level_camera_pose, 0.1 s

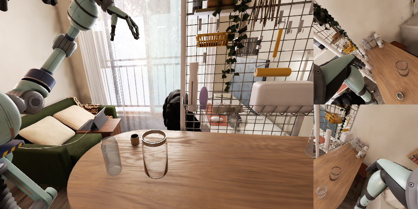R -262 -112 343, 0 100 0, 99 0 -17, 96, tips 15 -12 123, 21 106 124, 4 106 125, -13 107 122. L -150 -73 732, 0 100 0, -99 0 16, 96, tips 15 12 123, 21 -106 124, 4 -106 125, -13 -107 122. Camera 485, -2 34 94, 100 6 0
R435472336500600500599500483096t500500500i500500500m500500500r500500500 L463482433500600500401500516096t500500500i500500500m500500500r500500500

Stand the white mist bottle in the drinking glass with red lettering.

hold
